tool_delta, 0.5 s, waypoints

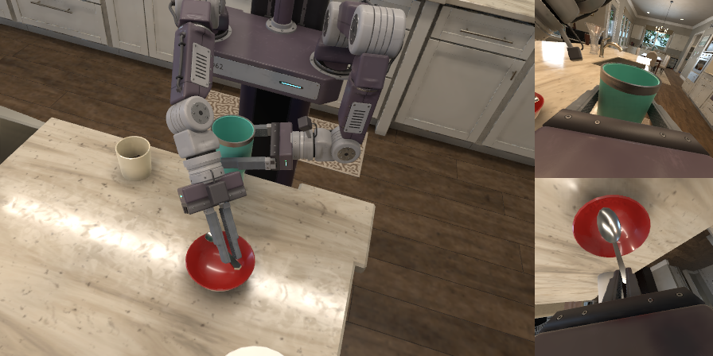R 7 673 440, 35 69 -64, 88 -1 48, 11. L -13 661 717, -98 17 3, 3 0 100, 93. Camera 1712, 8 72 69, 99 -11 0

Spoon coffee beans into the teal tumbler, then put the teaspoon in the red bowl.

R519499546500499500489 L499500500500500500490
